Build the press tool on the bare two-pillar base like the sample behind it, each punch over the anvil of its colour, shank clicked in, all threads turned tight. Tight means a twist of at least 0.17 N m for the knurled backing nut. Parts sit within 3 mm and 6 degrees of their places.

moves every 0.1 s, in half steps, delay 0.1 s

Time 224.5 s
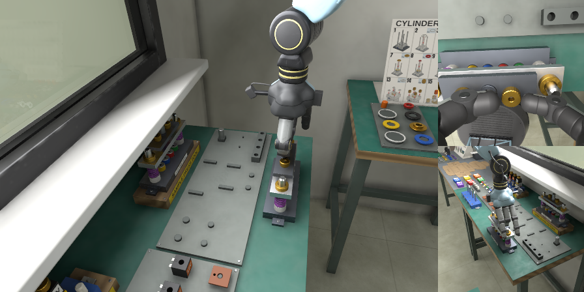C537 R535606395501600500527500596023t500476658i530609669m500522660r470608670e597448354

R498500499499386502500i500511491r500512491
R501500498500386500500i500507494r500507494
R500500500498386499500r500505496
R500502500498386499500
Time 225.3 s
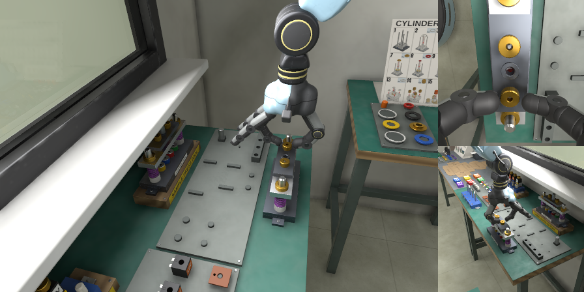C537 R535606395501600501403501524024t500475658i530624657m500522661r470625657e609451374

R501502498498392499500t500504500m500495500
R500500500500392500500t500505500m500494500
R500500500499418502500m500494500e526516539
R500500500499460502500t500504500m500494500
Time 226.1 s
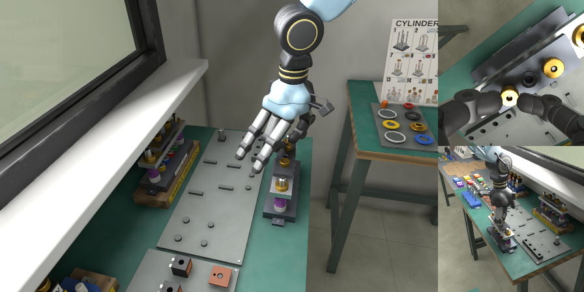C537 R535606395500600501418500443015t500478658i530623658m500516660r470623659e616455386

Ri500492506r500492506
R500500500500526500500t500509496i500492506m500486493r500492506
R500500500500566500500i500492506r500492506
R499500502498598499500i500492505r500492505
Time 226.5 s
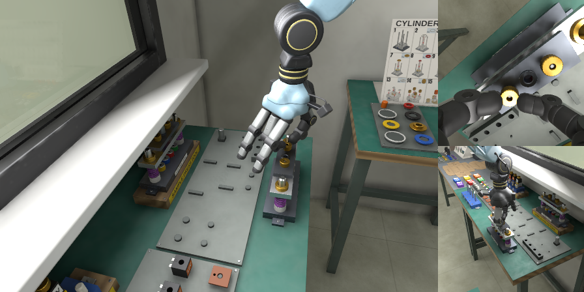C537 R535606395500600501412500452015t500479658i530613666m500517660r470613666e616455385

R499502502498608499500t500509495i500492505m500485492r500492505
R501502503500610500500i500492505r500492505e475486459
R501502503500612500500i500492505r500492504
R502502501500612500500
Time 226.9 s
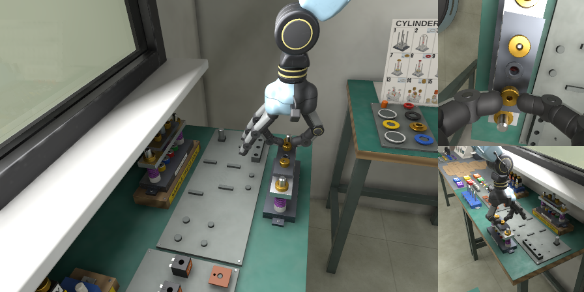C537 R535606395500600500403500525015t500479658i530604672m500516660r470604672e610452377

R502502501500612500500
R500500500501614498500i500498501r500495502
R500500500501614498500
R500502500501614498500
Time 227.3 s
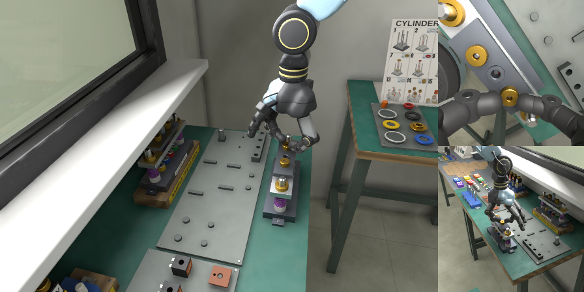C537 R535606395500600499450501587015t500479658i530599675m500516660r470597675e605449367

R500502500502612501500e473494453
R500500500502612501500
R500500500500612500500
R500502500501614498500
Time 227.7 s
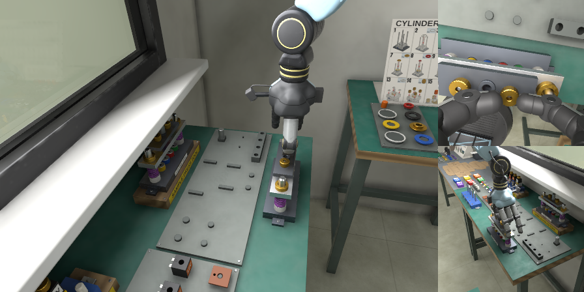C537 R535606395499600499527501596015t500478658i530599675m500516660r470595676e599448358

R498500499501614498500
R498500499501614498500
R498502499500612500500e473506453
R498500499502594501500t500505497m500492496
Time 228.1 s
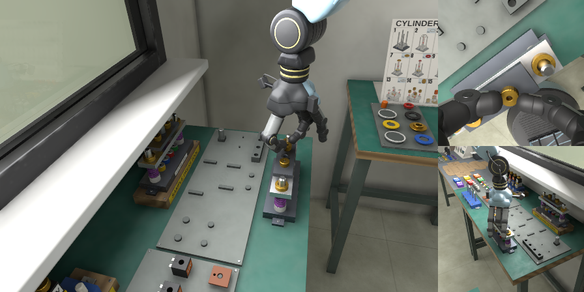C537 R536606395500600499588501548015t500479658i530599675m500516661r470595676e593449347

R498500499500558500500t500501500m500499500
R497502501501504498500t500499500m500501500
R499502502501442498500
R499502502500400500500t500498500m500501500
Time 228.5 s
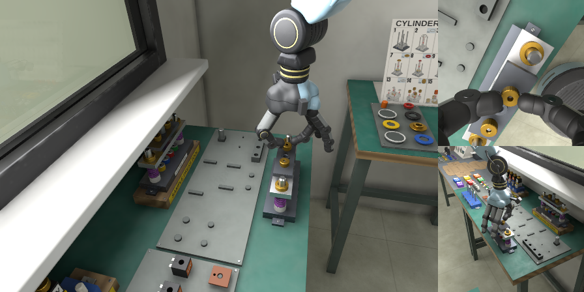C537 R535606395500600500598500522016t500479658i530599675m500518661r470595676e590449342

R500500500500384500500t500497500m500501500
R499500502500384500500t500495500m500504500e534494559
R498500499500384500500t500497500i500507496m500505500r500509496
R499500502497386501500t500499500i500515491m500503500r500517491
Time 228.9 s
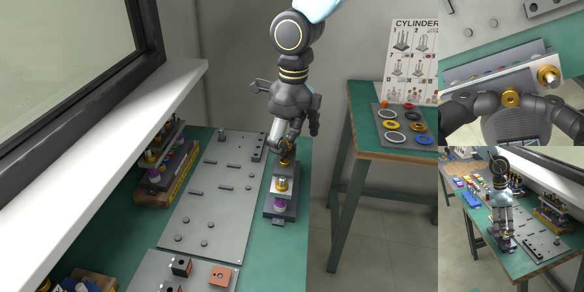C537 R535606395500600500553500585022t500475658i530599675m500520661r470595676e595448351

R500500500497386501500t500501500i500516490r500517490
R500500500500386500500i500514490r500516489
R500500500500386500500i500512491r500514490
R500500500500386500500i500509492r500510492
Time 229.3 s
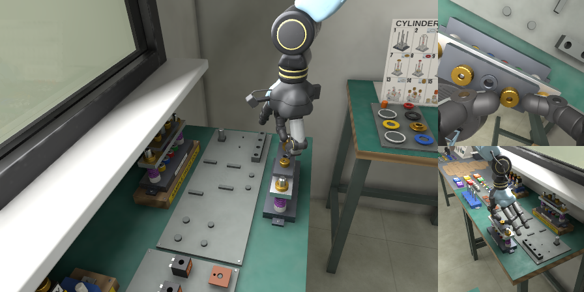C537 R535606395500600500476500597024t500475658i530617664m500522661r470616664e601448361

R500500500498386499500r500506495
R500500500498386499500i500503497
R498500499498390499500e534514555
R498500499499392502500
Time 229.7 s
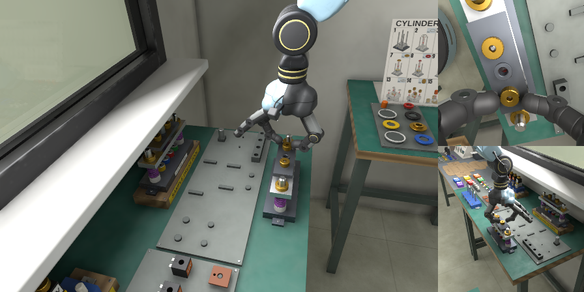C537 R535606395501600500413501550023t500475658i530624657m500522661r470624657e606450370

R501500498499392502500
R503500499500392500500t500503500m500497500
R501500498500392500500t500505500m500494500
R500500500500400500500
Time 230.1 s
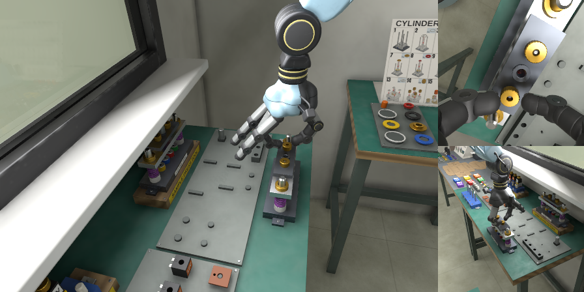C537 R535606395500600500403500477021t500477658i530624657m500521661r470624657e613453380

R500500500500438500500t500504500m500494500
R500500500500476500500t500499499m500498499
Rt500502498i500497503m500494497r500497502
Rt500503497i500495504m500494496r500494505
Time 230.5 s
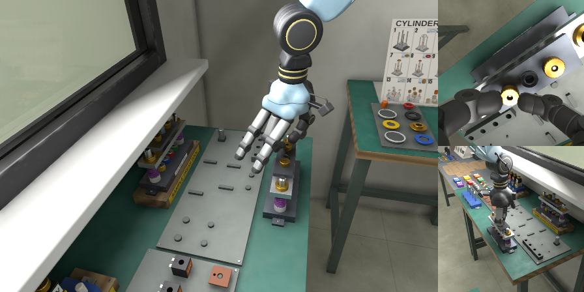C537 R535606395500600500418500442015t500478659i530624657m500517661r470624657e616455385

Rt500504498i500493506m500493497r500493506
R500500500500528500500t500505498i500492506r500493506e497498496
R499500502500568500500i500493505m500492496r500492506
R499500502498598499500t500506497i500492506m500491496
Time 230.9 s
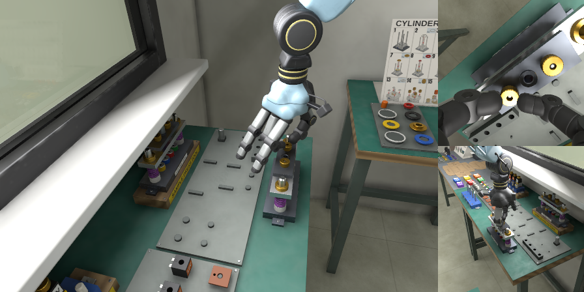C537 R535606395500600500412500453015t500479658i530616664m500517660r470616664e616455385

R499502502500608500500i500493505m500490495r500495503
R500502500499610502500t500507497i500493505m500489495r500494504
R502502501500612500500t500507496i500493504r500493504
R500502500500612500500t500508496i500494503m500488494r500493504
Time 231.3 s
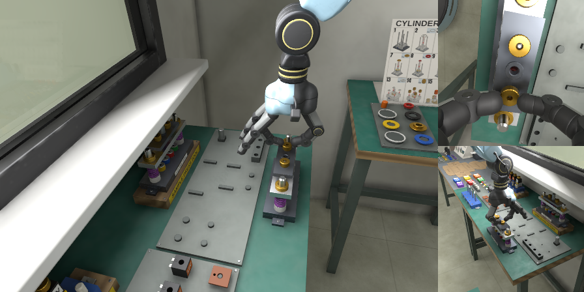C537 R535606395500600499403500525015t500479658i530608670m500517660r470609669e611452377

R500502500500614500500i500495503m500487494r500494503
R500502500502614501500t500509495i500495503m500486493r500494503e471490452
R500502500501614498500i500494503r500494503
R500502500501612498500r500494503
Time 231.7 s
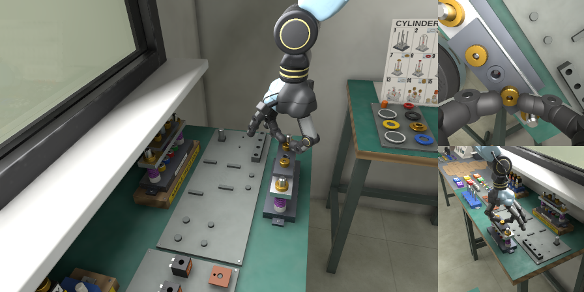C537 R535606395499600500451500587015t500479658i530601674m500517660r470601673e605449368

R500502500500612500500i500496502
R500502500502614501500
R500502500503614499500
R498502499501614498500
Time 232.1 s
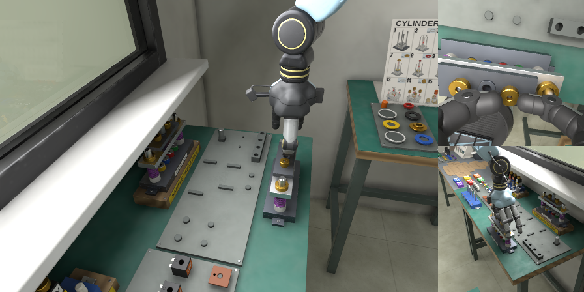C537 R535606395499600500528500596015t500478658i530596676m500517660r470596675e599448358

R498502499500614500500e469506452
R498502499500614500500i500499500r500498501
R497502501501612498500
R497502501501594498500t500505497m500492496r500499500
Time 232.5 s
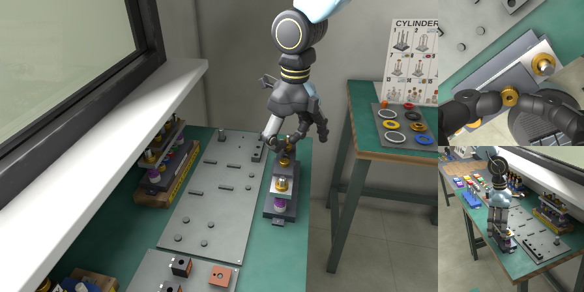C537 R536606395499600500588501547015t500478658i530595676m500517660r470595676e593448347

R497502501501558498500t500501500i500501500m500499500r500501499
R499502502500504500500t500499500m500501500
R498502504500442500500t500498500
R499502502500400500500m500501500e530492550
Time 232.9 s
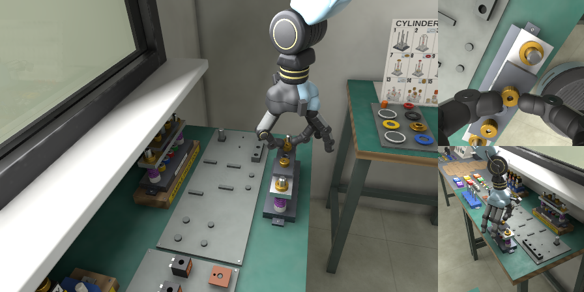C537 R535606395500600500598500521016t500479658i530596676m500518660r470596675e589450341

R499500502500384500500t500498500m500501500
R499500502500384500500t500496500m500504500
R500500500500386500500t500498500i500503498m500504500r500504499
R500500500500386500500i500516491r500516492
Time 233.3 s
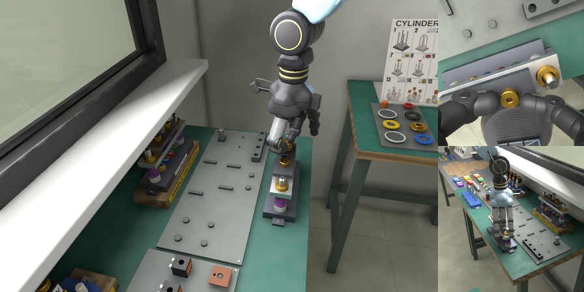C537 R535606395500600501554499584021t500476658i530596676m500520660r470596675e595449351

R500498500499386502500i500521487r500520488
R500498500497386501500i500518488r500516489
R500500500498386499500i500513490r500513490e534506559
R500500500500386500500t500501500i500509493r500509493
